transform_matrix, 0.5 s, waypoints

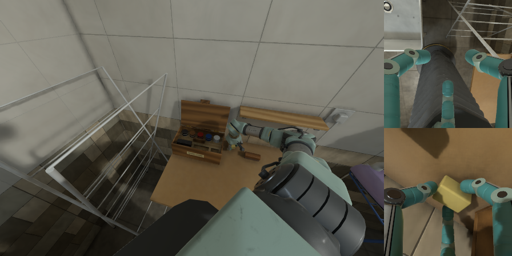R 377 -636 28, 9 -32 -94, 73 66 -15, 36, tips 0 -25 146, 24 14 146, -22 13 146. L 332 298 516, 26 0 -97, 91 -34 24, 55, tips 0 35 147, 30 -18 147, -31 -18 147. Base. Head -38 42. Camera 90 -53 719, 58 -46 -67, -61 -79 0
right matrix: -0.673 0.734 0.087 0.377 0.680 0.661 -0.317 -0.636 -0.290 -0.154 -0.944 0.028; gripper: 0.036; thumb: 0.000 -0.025 0.146; index: 0.024 0.014 0.146; middle: -0.022 0.013 0.146
left matrix: 0.331 0.908 0.257 0.332 0.939 -0.343 0.001 0.298 0.089 0.241 -0.966 0.516; gripper: 0.055; thumb: 0.000 0.035 0.147; index: 0.030 -0.018 0.147; middle: -0.031 -0.018 0.147
base: 0.000 0.000 0.000
head: -0.662 0.735

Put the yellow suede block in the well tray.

right matrix: -0.780 0.610 0.138 0.327 0.557 0.778 -0.292 -0.594 -0.286 -0.151 -0.946 0.042; gripper: 0.021; thumb: 0.000 -0.022 0.145; index: 0.019 0.011 0.144; middle: -0.015 0.010 0.144
left matrix: 0.331 0.908 0.258 0.331 0.940 -0.342 -0.001 0.298 0.087 0.242 -0.966 0.516
